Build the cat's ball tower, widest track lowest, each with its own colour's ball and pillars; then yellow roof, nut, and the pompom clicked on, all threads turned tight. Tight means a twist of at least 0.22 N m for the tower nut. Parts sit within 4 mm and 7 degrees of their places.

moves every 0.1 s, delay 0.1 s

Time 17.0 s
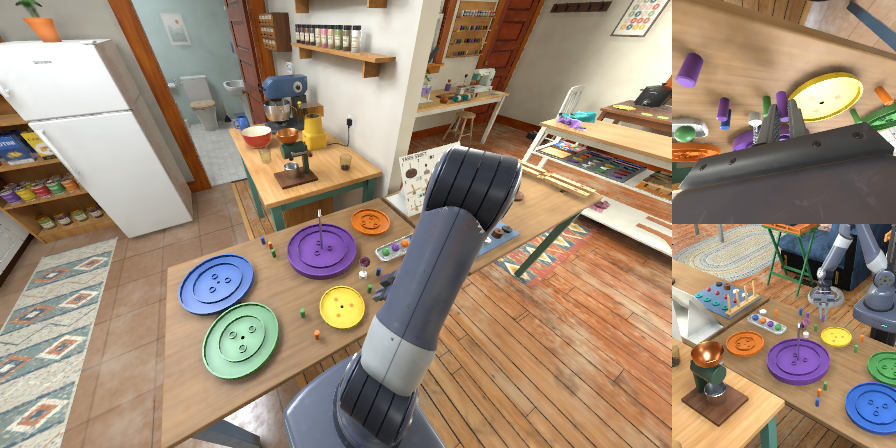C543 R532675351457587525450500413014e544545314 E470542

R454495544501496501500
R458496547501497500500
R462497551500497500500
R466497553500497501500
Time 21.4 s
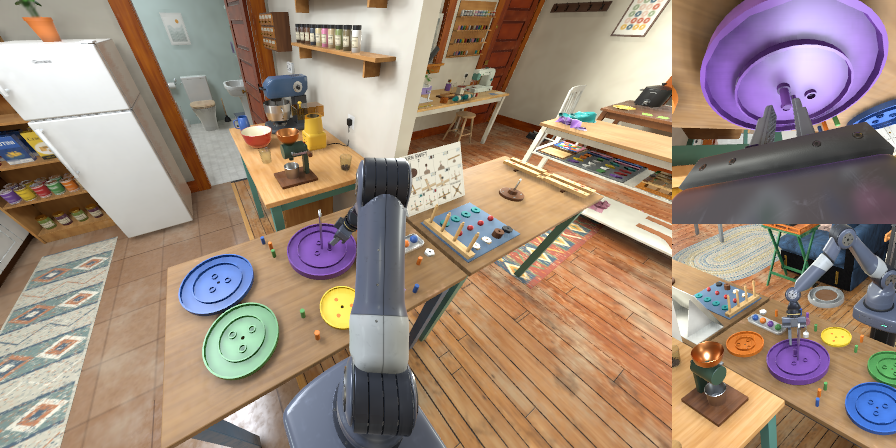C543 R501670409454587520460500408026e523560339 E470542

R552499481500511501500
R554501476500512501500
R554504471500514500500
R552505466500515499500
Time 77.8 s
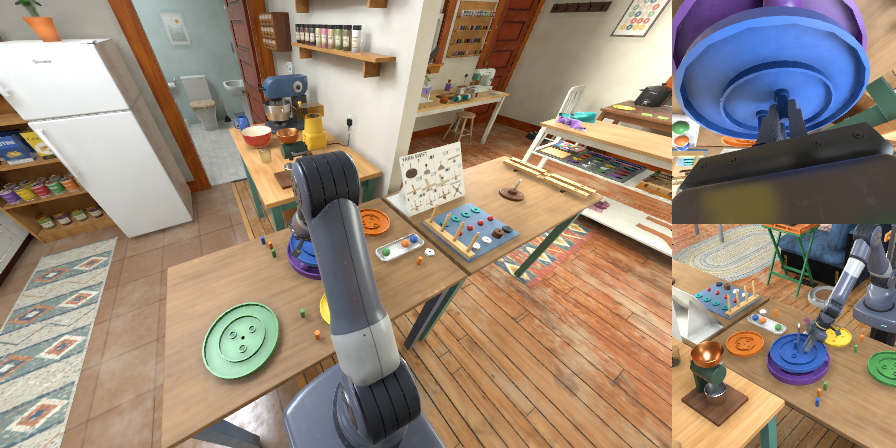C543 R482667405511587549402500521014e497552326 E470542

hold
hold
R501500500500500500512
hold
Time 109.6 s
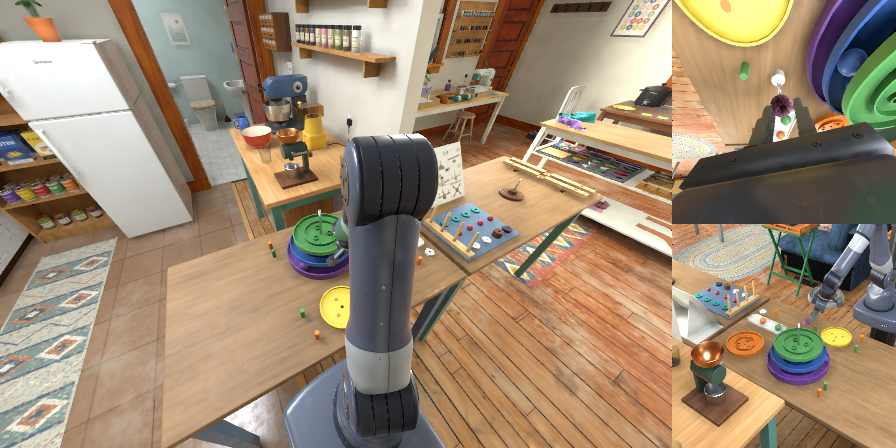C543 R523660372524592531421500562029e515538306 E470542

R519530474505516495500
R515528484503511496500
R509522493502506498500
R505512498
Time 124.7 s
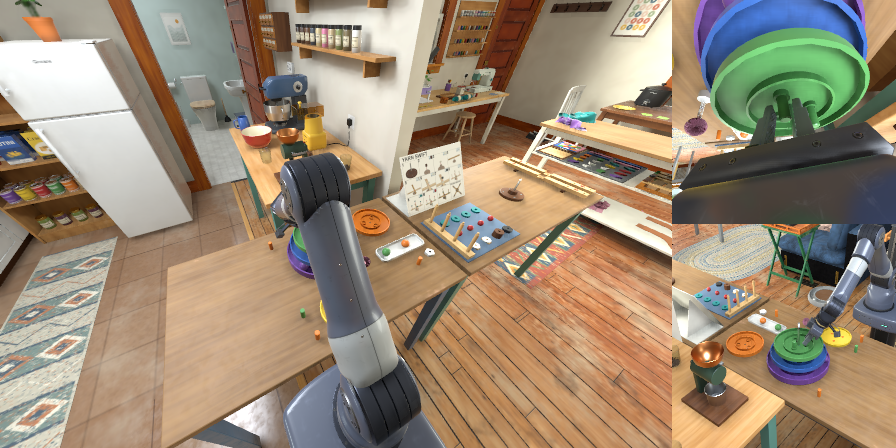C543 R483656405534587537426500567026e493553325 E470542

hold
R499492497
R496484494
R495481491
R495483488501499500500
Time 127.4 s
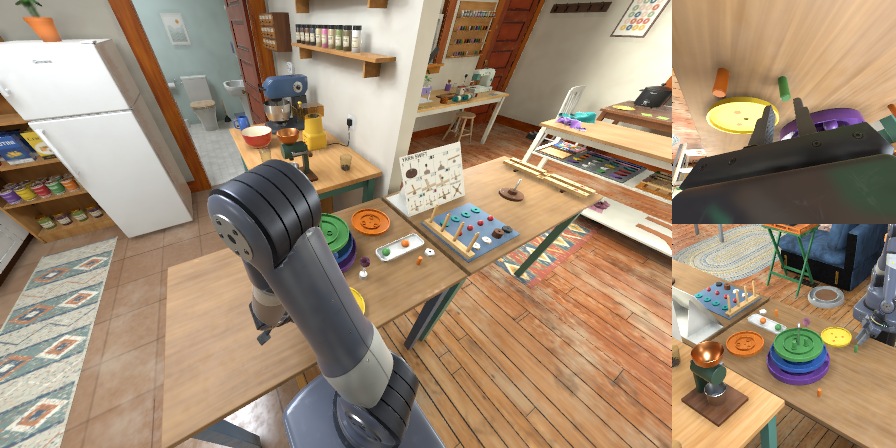C543 R474675338518587546407500538029e482543297 E470542

hold
hold
R499505502
R499512503
R500517504
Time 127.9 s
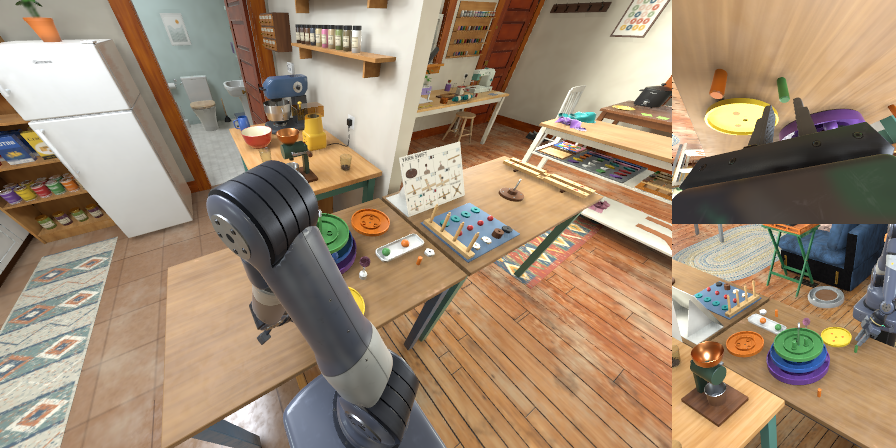C543 R473676338518587546407500538029e481544298 E470542

R501519504
R501516504
R501510503
R501505501500500500500
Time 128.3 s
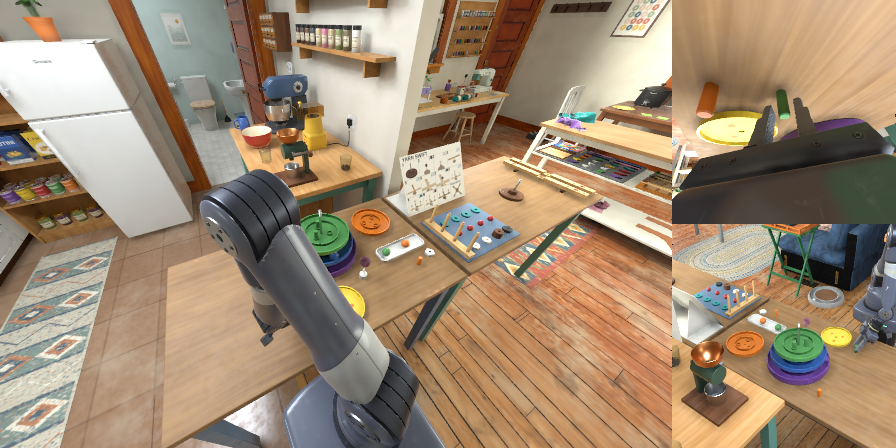C543 R473684340519587546407500537029e475550304 E470542

hold
hold
R501499500500500500471
hold
hold
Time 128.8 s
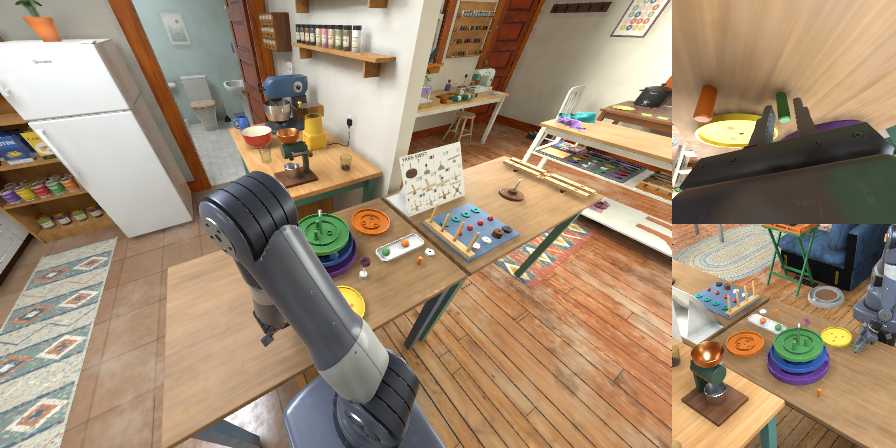C543 R473685340519587546407500538028e474551305 E470542

hold
hold
hold
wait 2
R501491500
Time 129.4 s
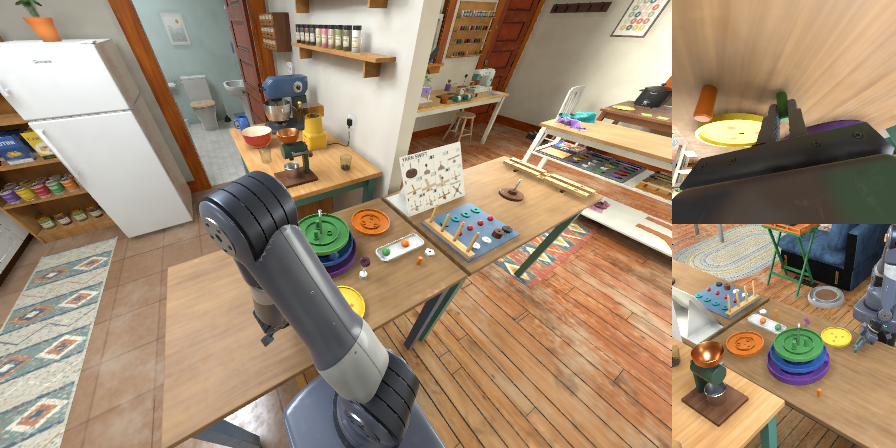C543 R473685340519587546407500538014e474551305 E470542

R501480502500499500500
R503469511499495501500
R505462522497491501500
R507461530497487501500
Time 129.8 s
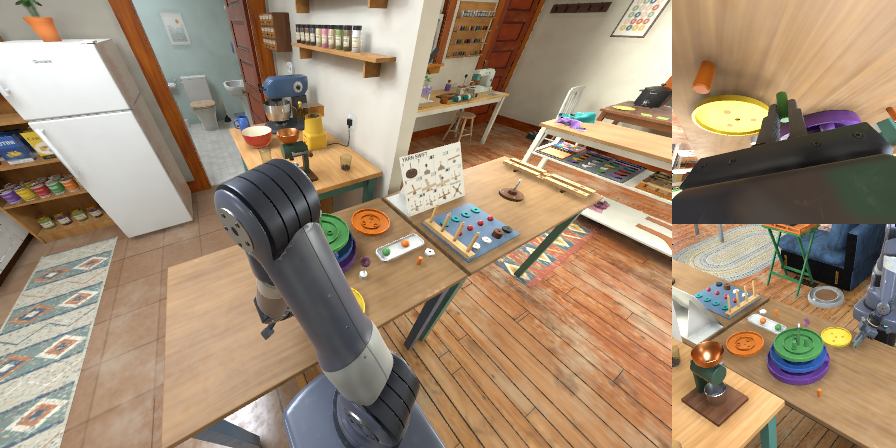C543 R474675343516587546406500533014e482545301 E470542

R508464535497483501500
R510469537498482501500
R510474537498482500500
R510477535499482500500
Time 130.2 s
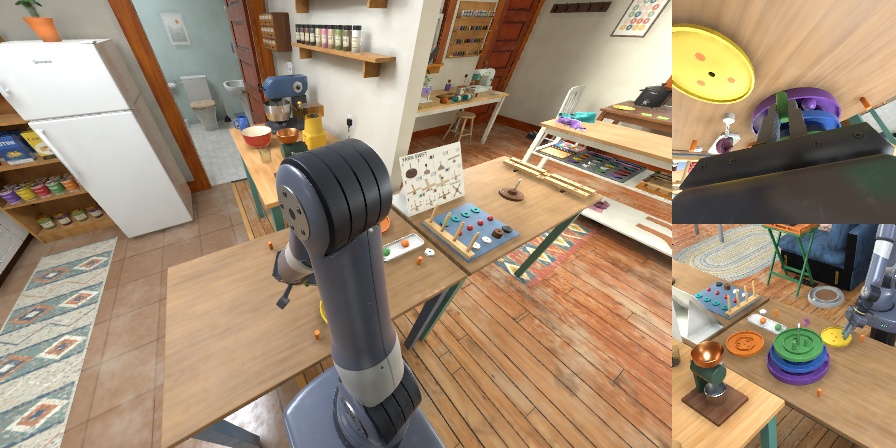C543 R478660358504589544401499510014e501537297 E470542

R510479536499482500500
R511482537500482500500
R512484537500482499500
R513486538501480499500
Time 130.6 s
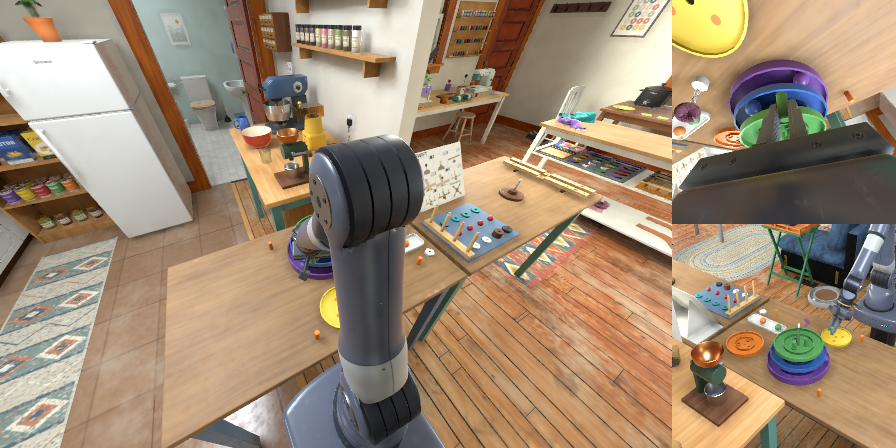C543 R482652374493590543401499484014e508536297 E470542

R513488538501479500500
R514490541501478501500
R515493544502477501500
R516496546503476501500
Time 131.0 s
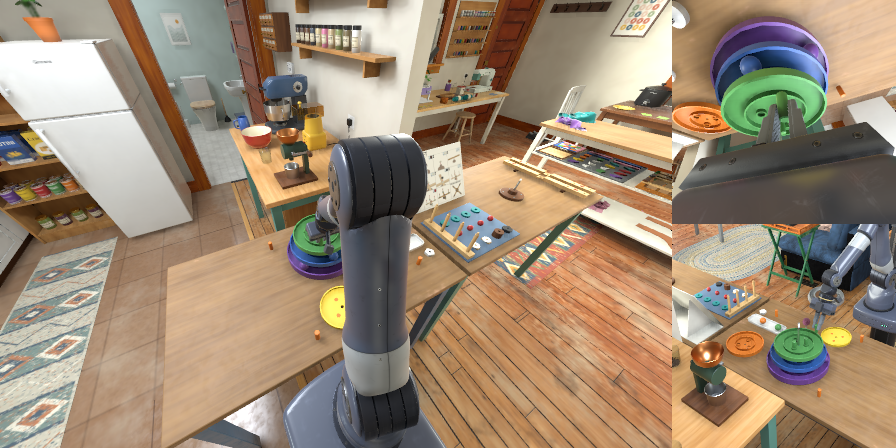C543 R488647391479590539411499455014e512538305 E470542

R516502545504476502500
R514508540504479503500
R508512527503486502500
R502511514502493501500
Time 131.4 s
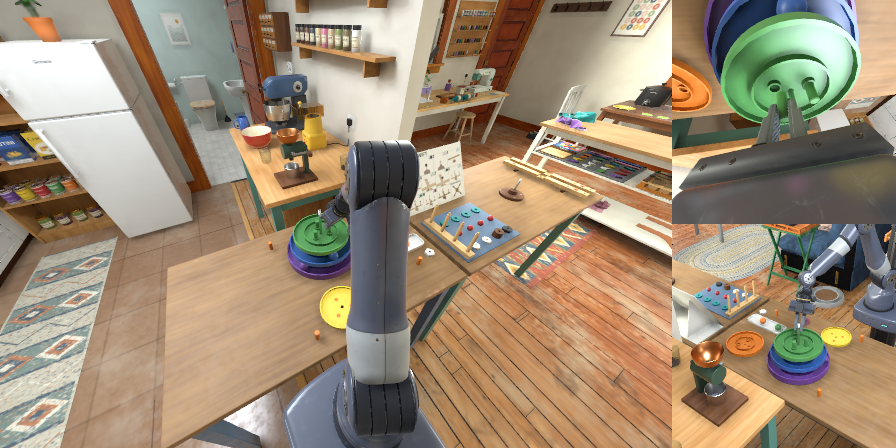C543 R494649409465587534430499429014e517545321 E470542

R500506505501497500500
hold
hold
hold
hold
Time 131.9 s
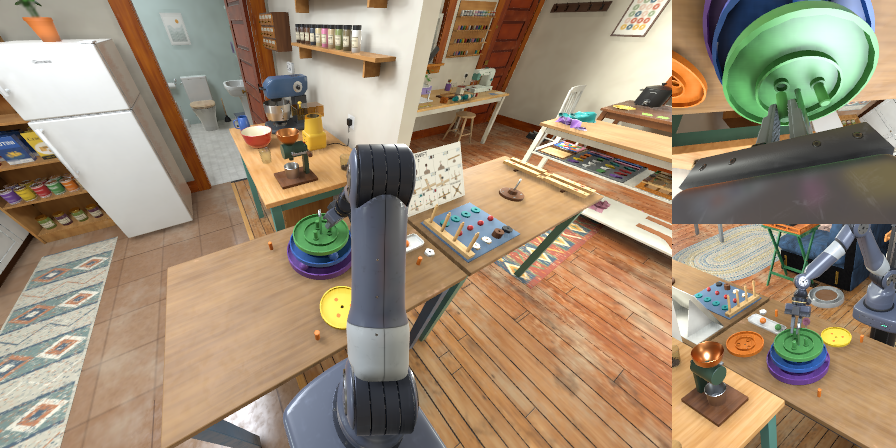C543 R495651412463587533433500426014e518548326 E470542

hold
R499499498
hold
hold
hold
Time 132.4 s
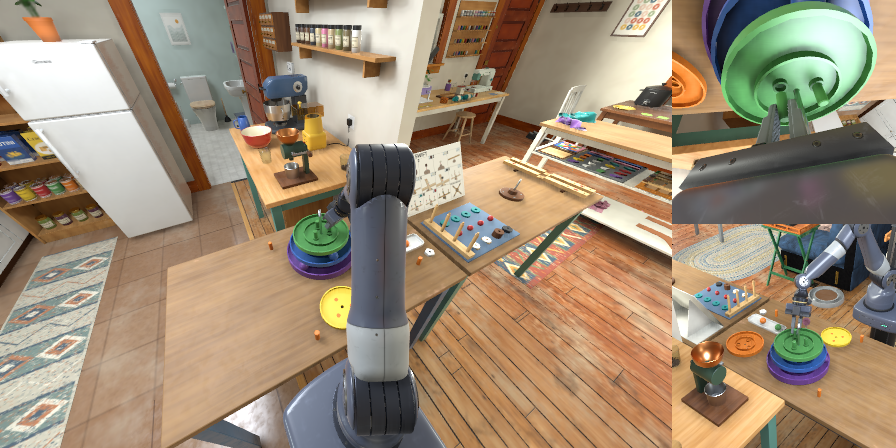C543 R494651411463587533433500426014e518548325 E470542

R500503499
R500507499
R500509499
R500509499
R500507499
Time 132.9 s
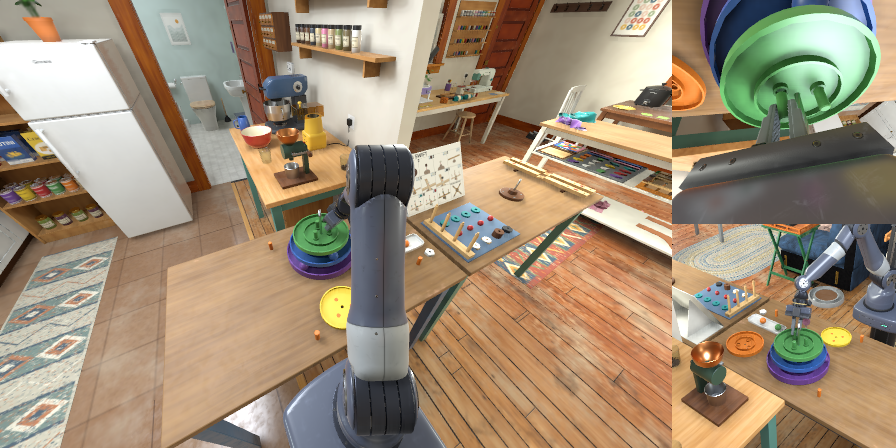C543 R494654411463587533433500426014e518549327 E470542

R500505500
R500503500
hold
hold
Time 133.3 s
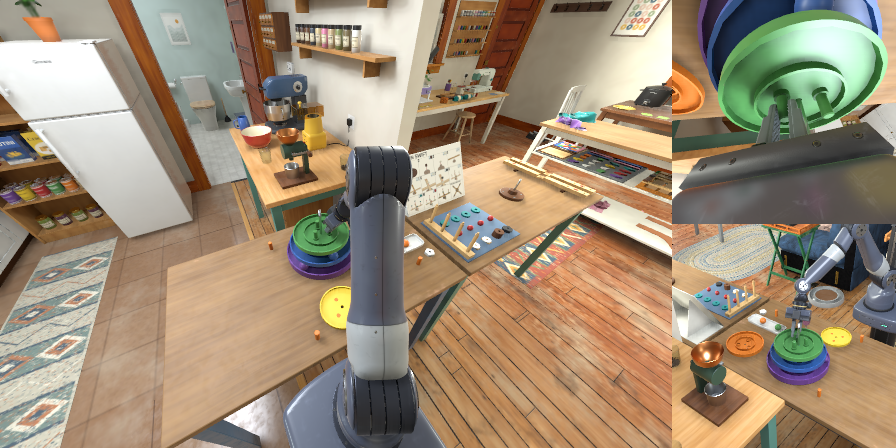C543 R494656411463587533433500426014e518550328 E470542

R500500499500500500512
hold
hold
hold
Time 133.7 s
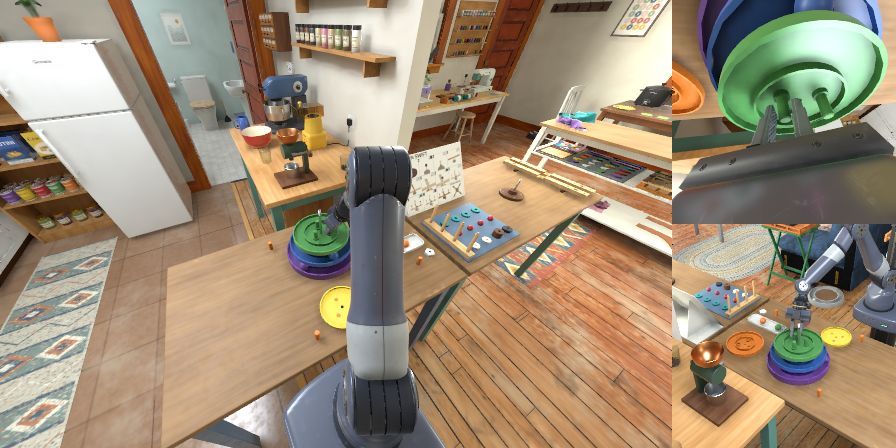C543 R494656411463587533433500426026e518550328 E470542

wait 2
R503490497
R507482494
R512479492
R517483493500498500500
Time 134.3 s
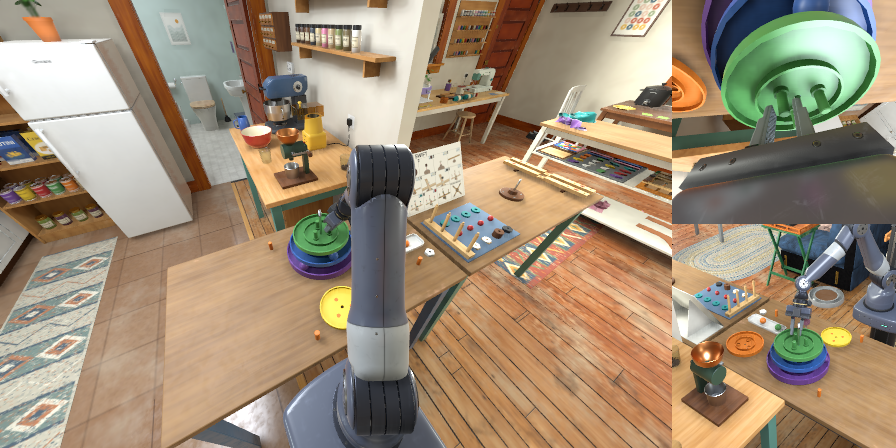C543 R495653410463587534433500426026e518548326 E470542

R529493494500496500500
R541505495500494500519
R550514495500492500500
R555519496500491500500
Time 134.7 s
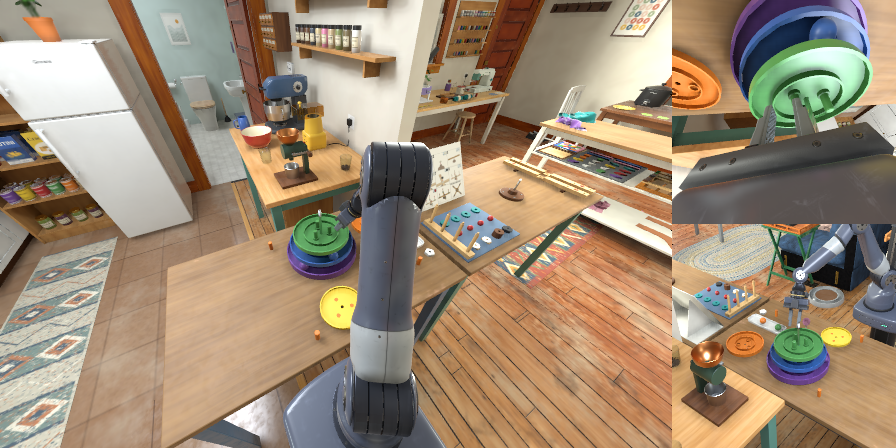C543 R507650408462587532437500422027e524547323 E470542

R557522496500491500500
R556523496500491500500
R556524497500490500500
R555526497500490500500
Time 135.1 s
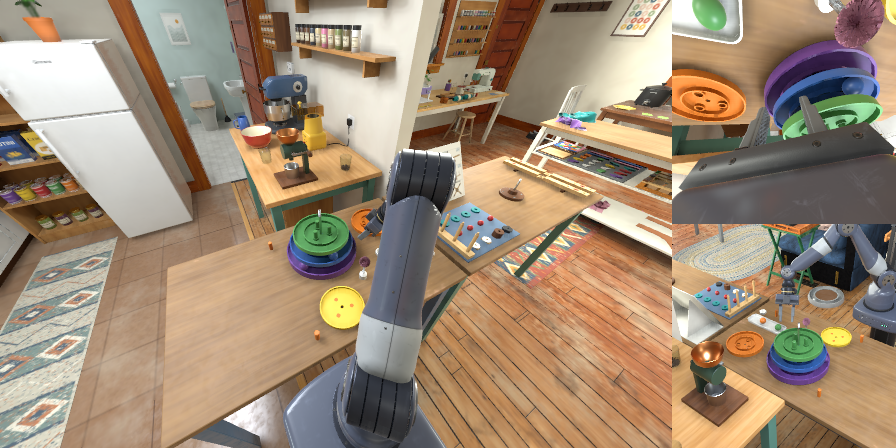C543 R531659406457587526448500415045e537554330 E470542

R549527497500492500500
R542527497500493500500
R528523499500495500500
R514518500500497499500
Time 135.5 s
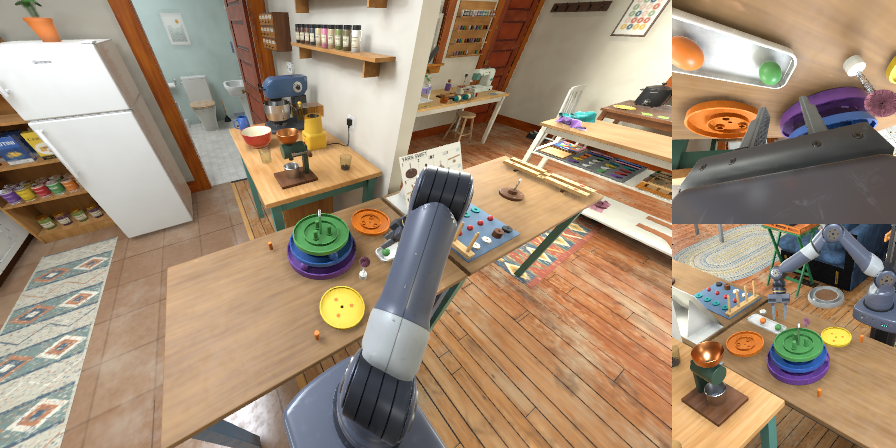C543 R553671405454586520460500408045e551565336 E470542

R504509500
hold
R500499499
hold
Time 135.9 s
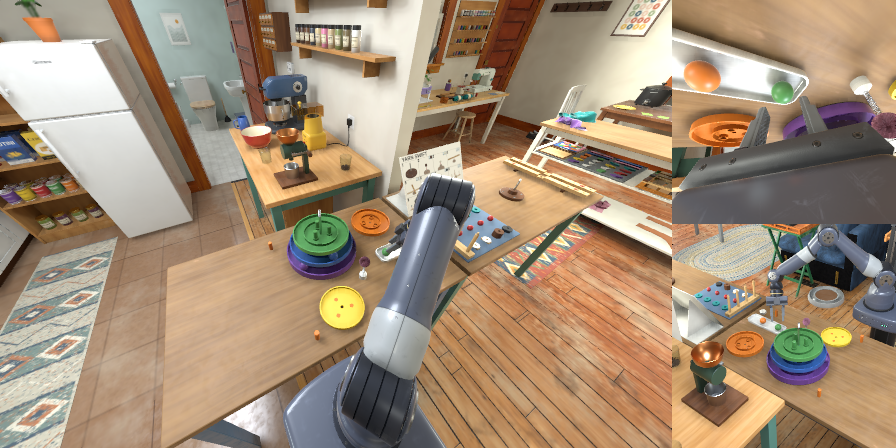C543 R556676405454587519462500407045e554569338 E470542

R499501499
R498505500
R496511501
R495516501
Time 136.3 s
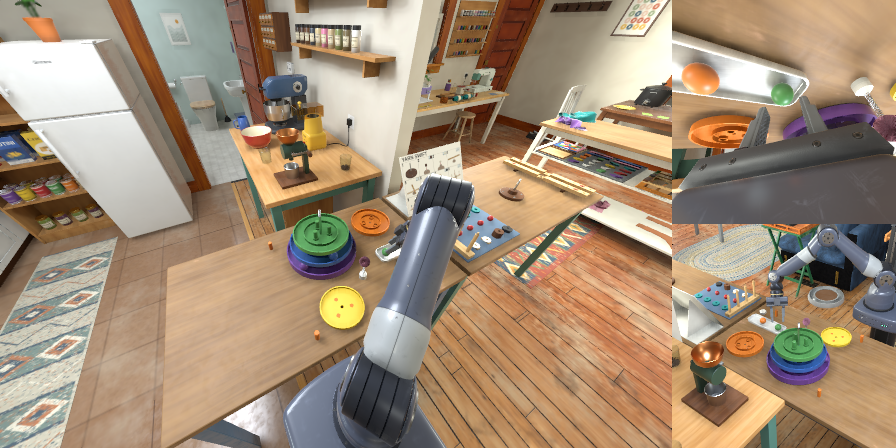C543 R556677405454587519462500407045e554570339 E470542

R495518500
R496516500
R497510500
R498505500
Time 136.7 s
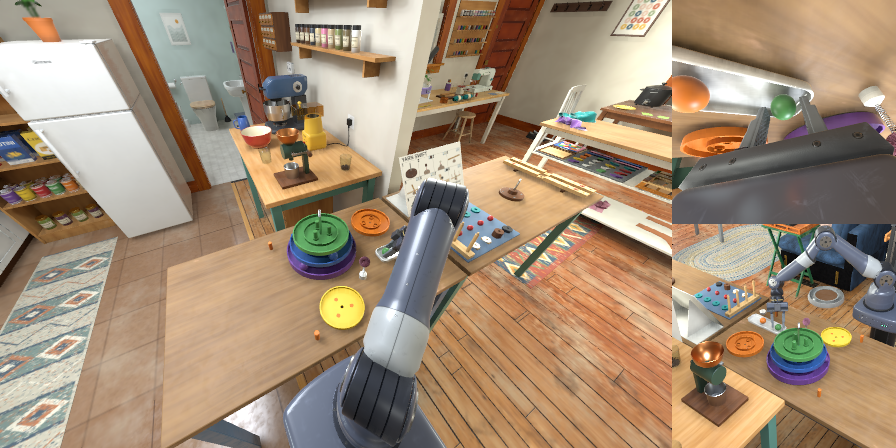C543 R554684406454587518462500407045e554574341 E470542

hold
hold
R500499500500500500485
hold
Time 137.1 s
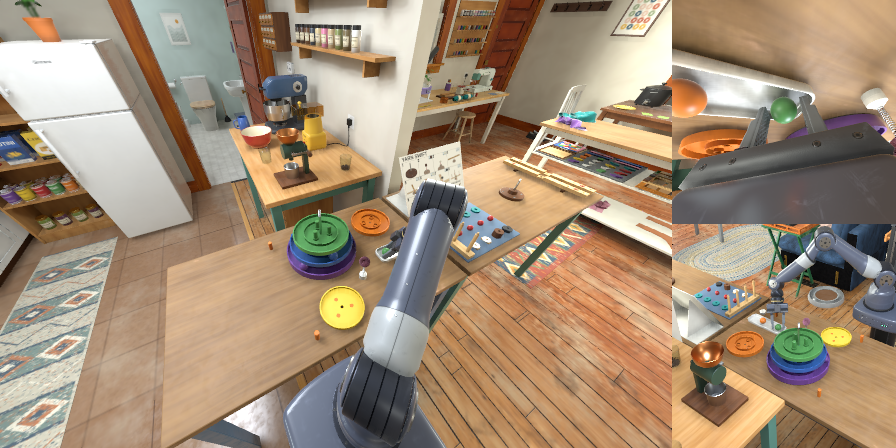C543 R554685406454587519462500407045e554575342 E470542

hold
hold
hold
R499499499500500500495
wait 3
R499490499
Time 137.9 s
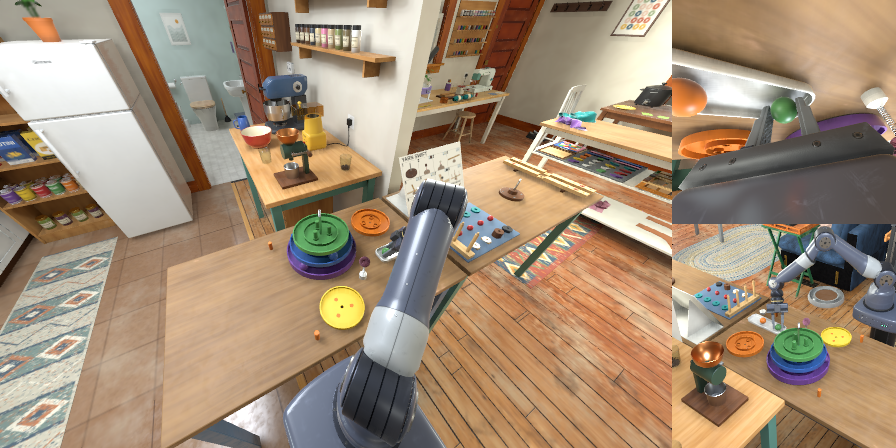C543 R554685406454587518462500407034e554575342 E470542

R496479500501499500500
R484469501501496500500
R470464502500493500500
R459461503499490500500
